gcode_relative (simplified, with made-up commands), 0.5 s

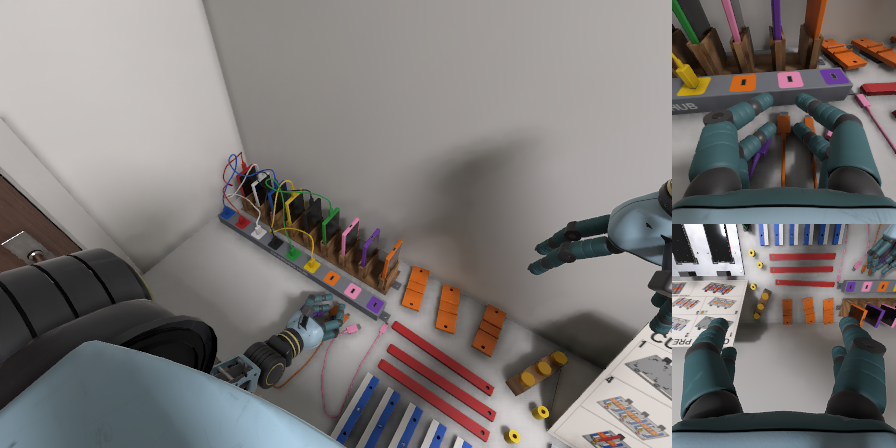R 450 -112 428, 0 0 -100, 0 100 0, 112, tips 19 -66 131, 19 66 131, -19 66 131, -19 -66 131. L 383 242 32, 93 -10 -36, -11 -99 -1, 22, tips 19 19 131, 19 -19 131, -19 -17 131, -19 19 131. Base. Camera 111 41 773, 52 36 -77, 57 -82 0

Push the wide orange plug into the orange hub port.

T1 G91 G1 X1.5 Y0.6 Z-0.6
T2 G91 G1 X10.3 Y-1.0 Z4.0 A0.2 B5.8 C-2.1 S22.2
T2 M100 (middle) 0.0 -1.6 0.2
